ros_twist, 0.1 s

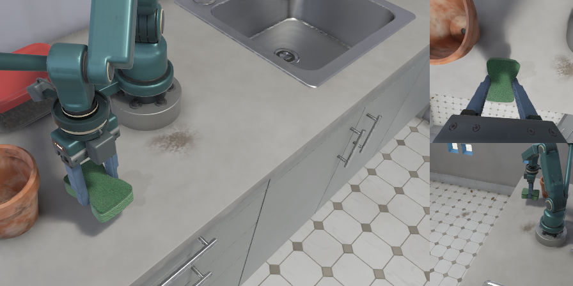R 161 -217 73, 0 0 -100, -9 100 0, 45. Camera 528 -381 600, -44 51 -74, 70 71 8

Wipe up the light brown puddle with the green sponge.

twist: {linear: {x: -0.007, y: 0.002, z: 0.139}, angular: {x: 0.00, y: 0.00, z: 0.00}}
gripper: {position: 0.044}
